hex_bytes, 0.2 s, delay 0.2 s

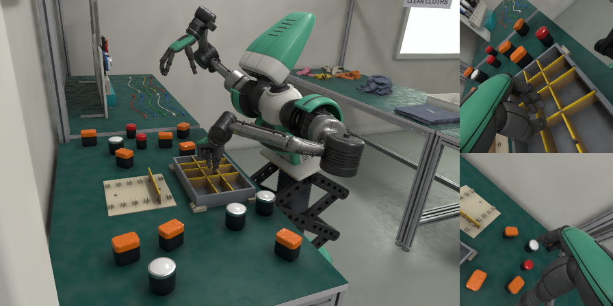R -172 253 1311, 0 100 0, -89 0 -45, 96, tips 15 -12 123, 21 106 124, 4 106 125, -13 107 122, -28 104 102. L -28 512 1053, -2 100 6, 38 7 -92, 11, tips 15 -34 124, 24 -60 125, 7 -60 125, -9 -41 60, -22 -40 54. Camera 590, 2 40 92, 100 -5 0

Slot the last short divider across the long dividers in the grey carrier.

8008008008008008000008008008008008008008008008008008008008008008006877A47E97CE7DF4E6E12800800800800800800800800800801800818800800800
